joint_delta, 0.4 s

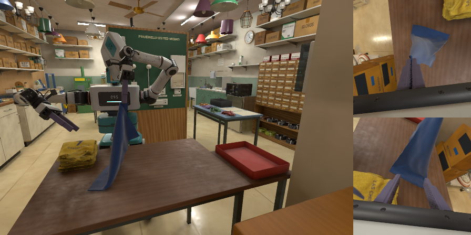R joints 98 72 -88 111 -52 57 -66, 456 -162 1039, 20 75 -63, 96 -1 29, 64. L joints 139 28 -104 92 115 -85 -16, 488 98 1175, 38 -7 -92, -90 -23 -36, 3. Torso joints 318. Base. Camera 1381 194 1306, -95 18 -24, 19 98 0

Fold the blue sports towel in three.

R500518502524532493551503 L552565546527518459411501 B500500500
